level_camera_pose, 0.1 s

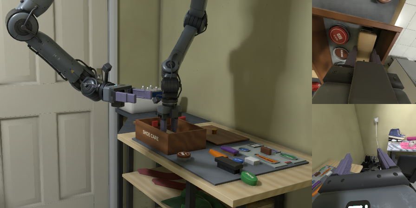R -45 226 1252, 82 0 -57, -57 0 -82, 76. L 64 452 1630, 0 100 0, -86 0 -51, 41. Base. Camera 528, 0 20 98, 100 -2 0
R489557563582500443443500418076 L516613657500600500414500449041 B500500500

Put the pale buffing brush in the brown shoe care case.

L516618657500600500414500449028
